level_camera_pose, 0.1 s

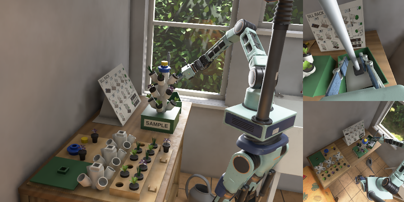R 142 617 1912, -80 59 1, 1 0 100, 44. Base. Camera 790, 2 36 93, 100 -5 0
R535654728420559501501500600044 B500500500

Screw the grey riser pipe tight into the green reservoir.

R537653728420560500501500600044
